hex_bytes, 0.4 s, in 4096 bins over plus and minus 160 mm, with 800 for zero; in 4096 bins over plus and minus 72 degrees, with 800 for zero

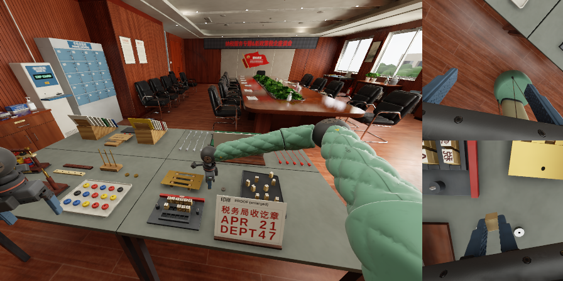R -8 625 608, 0 100 0, -11 0 99, 19. L -562 439 297, 0 100 0, 96 0 28, 110. Camera 732, 0 48 88, 100 0 0

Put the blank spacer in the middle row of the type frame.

C9563A80F8088008C3FFA800800800800800800000
